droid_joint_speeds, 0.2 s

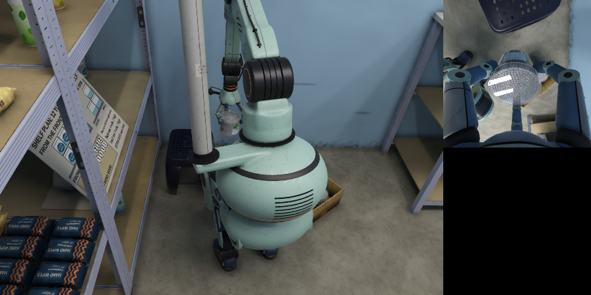R joints 6 48 109 13 11 48, 413 -40 415, -4 2 -100, 40 -92 -4, 80, tips 0 -45 146, 34 19 146, -51 28 147. Torso joints 22. Base. Camera -818 392 1393, 71 -23 -66, -29 -96 2

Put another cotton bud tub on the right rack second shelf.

[-0.51, -0.31, 0.06, -0.39, 0.16, 1.59, 0.54, 0.000, 0.000, 0.000, 0.000, 0.000, 0.000, 0.000, 0.000, 0.000, 0.000, 0.000, 0.000, 0.00]
